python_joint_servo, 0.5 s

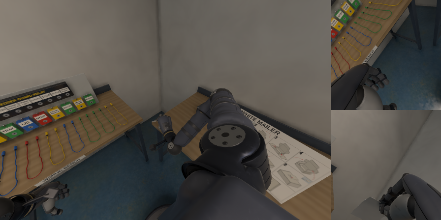R joints 56 69 -117 124 -43 -104 128, 446 -386 1009, 71 -38 -59, 50 -31 81, 0, tips 15 39 124, 21 49 125, 4 51 125, -12 46 120, -28 49 109. L joints 42 44 -56 118 47 -84 35, 450 150 977, -24 11 -97, -88 41 26, 42, tips 15 -18 124, 21 -75 125, 4 -75 125, -13 -76 121, -28 -78 109. Torso joints 815. Base. Head -49 43. Camera 105 -62 1532, 48 -55 -68, -75 -66 0
right.servo_j([0.984, 1.196, -2.047, 2.166, -0.751, -1.809, 2.236])
right.gripper.move(0.000)
right.move_thumb(0.015, 0.039, 0.124)
right.move_index(0.021, 0.049, 0.125)
right.move_middle(0.004, 0.051, 0.125)
right.move_ring(-0.012, 0.046, 0.120)
right.move_little(-0.028, 0.049, 0.109)
left.servo_j([0.731, 0.770, -0.969, 2.060, 0.822, -1.461, 0.608])
left.gripper.move(0.042)
left.move_thumb(0.015, -0.018, 0.124)
left.move_index(0.021, -0.075, 0.125)
left.move_middle(0.004, -0.075, 0.125)
left.move_ring(-0.013, -0.076, 0.121)
left.move_little(-0.028, -0.078, 0.109)
torso.move(0.815)
base.move(0.000, 0.000, 0.000)
head.move(-0.851, 0.749)

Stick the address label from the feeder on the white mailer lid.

right.servo_j([0.921, 1.045, -2.038, 2.150, -1.065, -1.625, 2.132])
right.move_thumb(0.017, 0.052, 0.119)
right.move_index(0.020, 0.045, 0.123)
right.move_middle(0.004, 0.048, 0.124)
right.move_little(-0.028, 0.050, 0.109)
left.servo_j([0.730, 0.770, -0.970, 2.059, 0.821, -1.459, 0.607])
left.move_thumb(0.015, -0.019, 0.125)
left.move_index(0.021, -0.076, 0.125)
left.move_little(-0.028, -0.077, 0.109)
torso.move(0.816)
